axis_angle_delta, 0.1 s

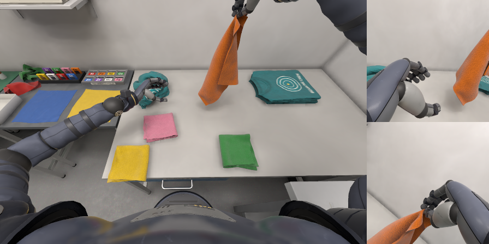R 627 -169 1272, 48 13 -87, 84 23 50, 0, tips 12 48 120, 23 54 125, 3 58 127, -12 49 122, -28 51 109. L 576 83 1001, 17 -87 -47, -94 0 -35, 62, tips 15 -8 124, 21 -85 125, 4 -86 125, -13 -86 121, -28 -88 109. Base. Head 0 56. Camera 121 0 1428, 56 0 -83, 0 -100 0

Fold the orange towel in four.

right position: 0.0 0.0 0.0; thumb: 0.9 3.1 -1.9; index: -0.4 -2.2 -1.1; middle: 0.1 -1.6 -0.7; ring: 0.0 0.0 0.0; little: 0.0 0.0 0.0
left position: 0.0 0.0 0.0; gripper: 6.2; thumb: 0.0 0.0 0.0; index: 0.0 0.0 0.0; middle: 0.0 0.0 0.0; ring: 0.0 0.0 0.0; little: 0.0 0.0 0.0
base: 0.0 0.0 0.0
